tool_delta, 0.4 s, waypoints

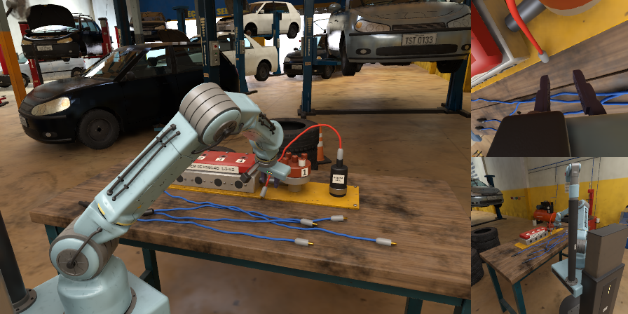R 80 435 994, 2 90 43, 82 23 -52, 34. Base. Camera 529, -2 33 94, 100 5 0

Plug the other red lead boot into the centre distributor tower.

R481467535505487505500 B500500500
